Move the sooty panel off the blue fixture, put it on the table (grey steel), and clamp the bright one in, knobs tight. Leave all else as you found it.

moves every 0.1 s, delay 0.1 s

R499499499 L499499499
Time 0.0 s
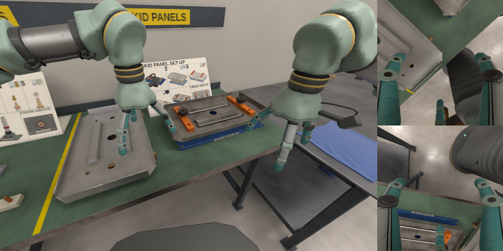C537 R557565319500600500401500488142t500418647i571541647m429541647e618535299 L468564329500600500599500512142t500582647i571459647m429459647e406515296 E494536

B501498501
B503491504
R500499499 L500499499 B506482507
B509472511
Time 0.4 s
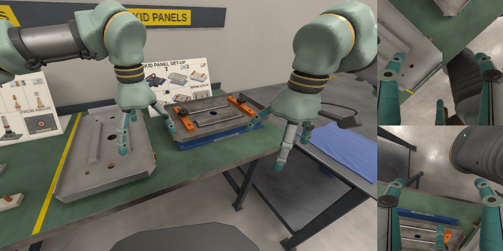C537 R558565319500600500401500488142t500418647i571541647m429541647e618535299 L468564330500600500599500512142t500582647i571459647m429459647e407515297 E494536

B512463514
B514456517
B516449520
B519443522
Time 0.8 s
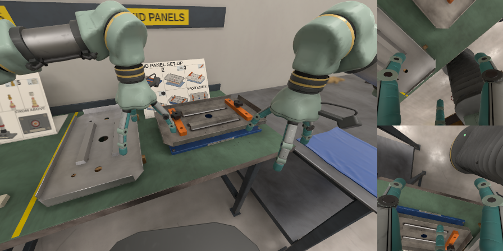C537 R558565319500600500401500488142t500418647i571541647m429541647e616536298 L468564330500600500599500512142t500582647i571459647m429459647e405515296 E494536

B521439524
B522436525
B522433526
B523432527
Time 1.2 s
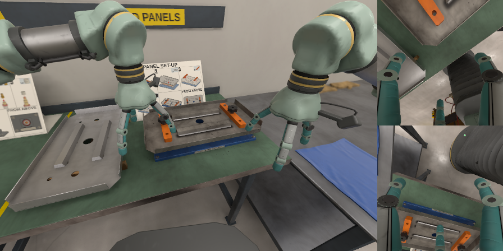C537 R558565319500600500401500488142t500418647i571541647m429541647e615535297 L468564330500600500599500512142t500582647i571459647m429459647e404515296 E494536

B523433527
B522435526
B520438524
B519442522
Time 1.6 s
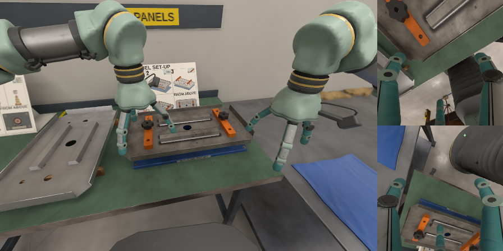C537 R557565319500600500401500488142t500418647i571541647m429541647e615535297 L467564329500600500599500512142t500582647i571459647m429459647e403515296 E494536

B517448520
B515455518
B512462515
B510471512
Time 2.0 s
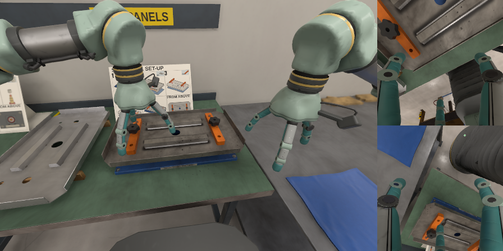C537 R557565319500600500401500488142t500418647i571541647m429541647e615535298 L467564329500600500599500512142t500582647i571459647m429459647e403515296 E494536

B507480508
B503489504
hold
hold
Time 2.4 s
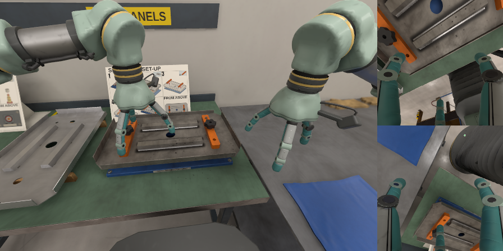C537 R557565319500600499401500488142t500418647i571541647m429541647e616535299 L467564329500600500599500512142t500582647i571459647m429459647e404515295 E494536

hold
hold
hold
hold
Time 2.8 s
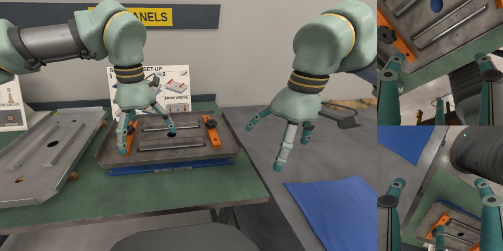C537 R558565319500600500401500488142t500418647i571541647m429541647e618535300 L468564329500600500599500512142t500582647i571459647m429459647e406515297 E494536

hold
hold
E501502
E508515
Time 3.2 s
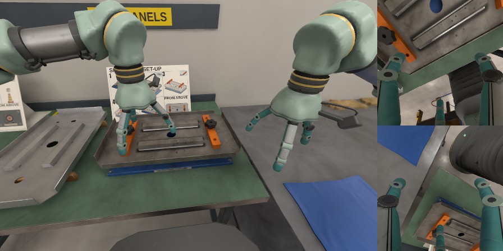C537 R558565319500600500401500488142t500418647i571541647m429541647e618535299 L468564329500600500599500512142t500582647i571459647m429459647e406515296 E494536

E519535
E527549
E525544
hold
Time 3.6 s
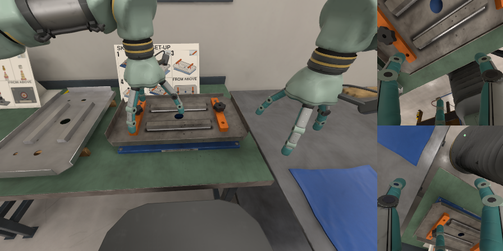C545 R564562316500600500400500495142t500418647i571541647m429541647e623532292 L475561333500600500600500505142t500582647i571459647m429459647e411512305 E498544

hold
hold
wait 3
R498499500t500501500i499500500m501500500 L499499500t500499500i499500500m501501500
R495499507500502500500t500509500i492496500m508496500 L496500504500502500500t500491500i492505500m508505500
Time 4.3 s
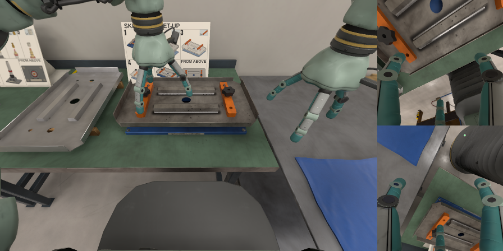C549 R568561314500600500400500499142t500418647i571541647m429541647e625531288 L479560335500600500600500501142t500582647i571459647m429459647e415511309 E500548

R490500517500505500500t500512500i490494500m510494500e490493510 L491501510500505500500t500488500i490506500m510506500
R484501530500508500500t500511500i491494500m509494500e482493519 L485502519500508500500t500489500i490506500m510505500
R478502542500511500500t500508499i491495499m509495499 L480503526500511500500t500492500i491505500m509505500
R474503549501513500500t500506500i491495500m509495500 L476503530500512500500t500494500i490506500m510505500
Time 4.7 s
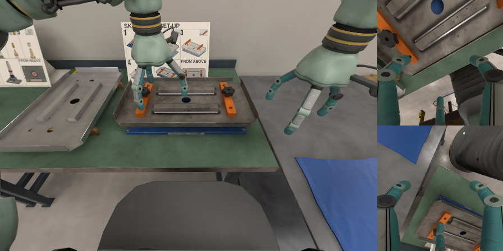C549 R566561317500600499400500502128t500428647i562536647m438536647e623530290 L478560337500600500600500498128t500572647i562464647m438464647e414511309 E500548

R472503552501514500500t500505500i491495500m509495500 L475504532501513500500t500495500i490506500m510506500
R472503553501514499500t500506500i490494500m510494500 L475504533501514500500t500495500i490505500m509506500
R473503553501514499500t500507500i490494500m510494500 L476504533501514500500t500493500i490506500m510506500
R473503553501514500500t500508500i490494500m510494500 L475504533500514500500t500492500i490506500m510506500
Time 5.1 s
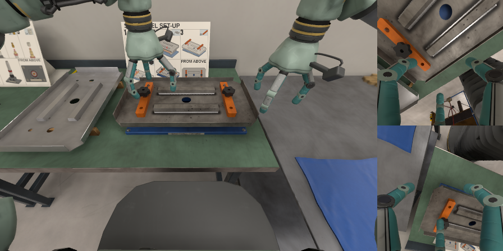C549 R559562332500600499401500516107t500436647i552530647m448530647e613529300 L471561346500600500599500485106t500564647i551471647m449470647e412512308 E500548

R473503553501515500500t500508500i490494500m510494500 L475504533500514500500t500492500i490506500m510506500
R472503553501515500500t500508500i490494500m510494500 L475504533500514500500t500492500i490506500m510506500
R473504553501515500500t500508500i496498500m504498500 L476504532501514500500t500491500i496502500m504502500
R473504552501514500500t500508500i495497500m505497500 L476504532501514500500t500491500i495503500m505502500
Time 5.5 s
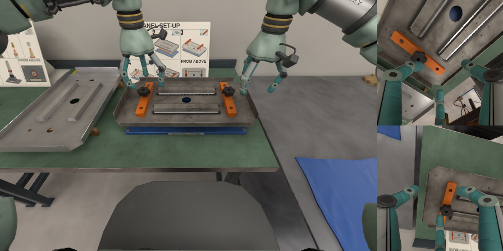C549 R549563351500600499406500533079t500447647i539522647m461522647e600528309 L463563358500600499595500468079t500554647i538478647m461478647e413513309 E500548

R475506549501513500500t500511500 L477506530501513500500t500489500
R480514539501510500500t500503500i494497499m506497499 L482514524501510500500t500498500i494503499m506504499
R486522527501507500500t500512498i483490495m517490495 L487522517501507500500t500488498i483510495m517510495
R492526515t500501500i499499500m501499500 L493526509t500497499i498501499m503502499
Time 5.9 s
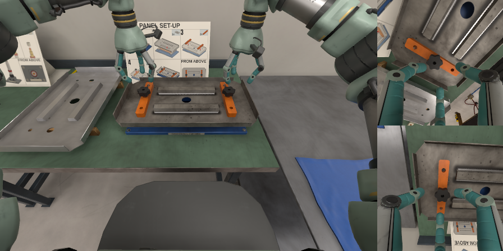C549 R541566367500600499411500546065t500457647i534520647m466520647e585527316 L456566368500600500589500455065t500543647i534481647m466480647e415514310 E500548

R496524506501502500500t500512498i491495498m509495498 L497524503t500487497i491505497m510506497
R499516501t500499501i509505502m491505502 L499517500500501500500t500501500i509495502m491495502
Lt500502501
hold
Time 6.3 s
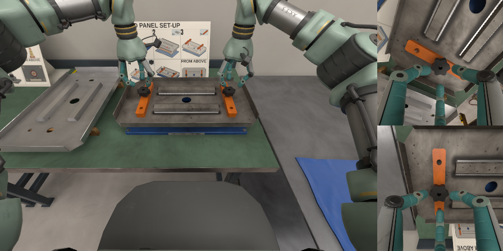C549 R539573371500600499413500549048t500464646i526515645m474515645e583533318 L454573370500600500588500452046t500535645i525485644m475486644e413519312 E500548

hold
Ri501501500m499501500
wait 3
R500498497 L501498497
L501497497
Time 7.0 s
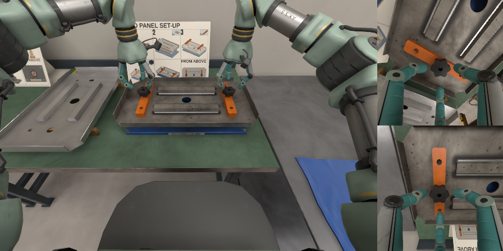C549 R539574371500600500413500549062t500461647i534520646m466520646e583533318 L454574370500600500588500452061t500539647i533481646m466481646e413520312 E500548

hold
hold
R500498498
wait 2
R501502499 L500502499
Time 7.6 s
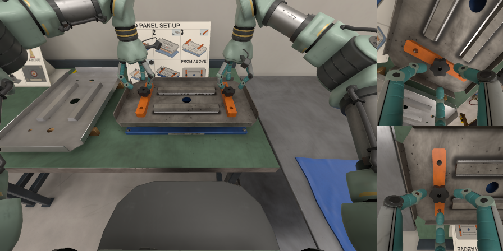C549 R539574371500600500413500549062t500461647i534520646m466520646e583533318 L454574370500600500588500452061t500539647i533481646m466481646e413519312 E500548

R501505499 L501505499
R501511500 L501511499500501500500
R501514500 L501515499
R501517500 L501518499
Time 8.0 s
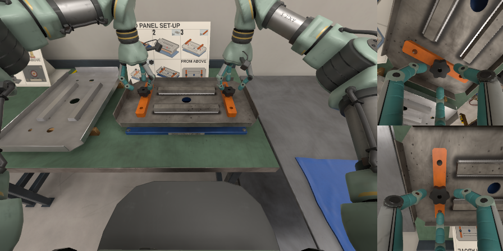C549 R539575371500600500413500549062t500461647i534520646m466520646e583534319 L454576370500600500588500452061t500539647i533481646m466481646e413520312 E500548

R501518499 L500518499501501500500
R501516499 L500516499
R501513498 L500512499
hold
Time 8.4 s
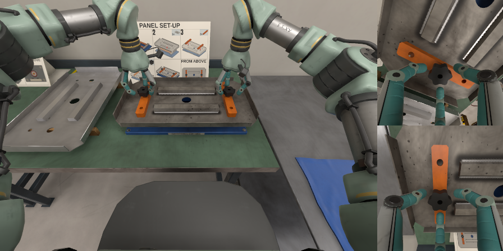C549 R540582371500600500413500549062t500461647i534520646m466520646e584538319 L454582370500600500587500451061t500539647i533481646m466481646e412524313 E500548

hold
R500501499
Rt500505500i497498500m503498500 Lt500496500i497502500m503502500
Rt500512500i490494500m510494500 Lt500488500i490506500m510506500
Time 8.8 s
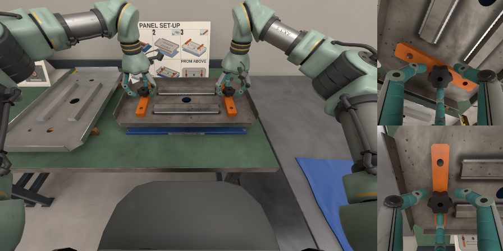C549 R540583371500600500413500549062t500461647i534520646m466520646e585540319 L455583370500600501587500451061t500539647i533481646m466481646e411525313 E500548

Rt500512500 Lt500488500
Rt500513500i490494500m510494500 Lt500488500i490506500m510506500
Rt500506500 Lt500495500i496502500m505503500
Rt500500499 Lt500501500i496502500m504502500
